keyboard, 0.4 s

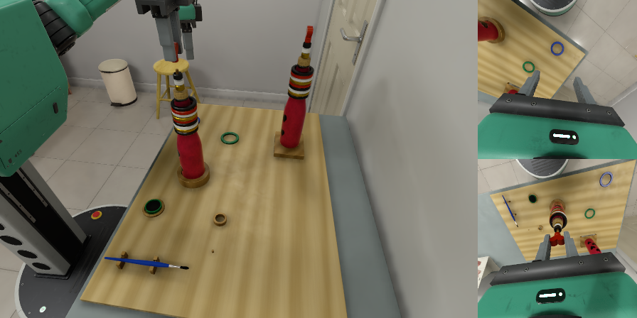R -121 182 488, 1 100 0, 16 0 99, 26. L -144 282 760, -1 100 0, -23 0 97, 70. Base. Camera 542, 0 69 73, 100 -1 0

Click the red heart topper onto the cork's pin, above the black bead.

R> f3 x26
